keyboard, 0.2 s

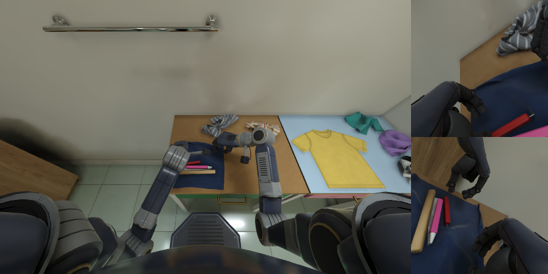R 73 599 344, -16 98 8, -89 -18 41, 19, tips 15 30 124, 24 64 125, 7 64 125, -10 40 66, -22 39 60. L -96 593 307, 0 100 0, 18 0 -98, 26, tips 15 -26 125, 23 -67 126, 7 -67 125, -10 -40 66, -22 -39 60. Base. Head 0 54. Camera 1447, 0 81 58, 100 0 0

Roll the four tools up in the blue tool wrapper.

R> a2 f6 s5 k1 q2 l2 middle 0 1 0 L> d8 f3 w1 k3 e1 l1 x9 thumb 0 -8 -2 index 0 4 -1 middle 0 3 -1 ring 0 0 -1 little 1 0 -2
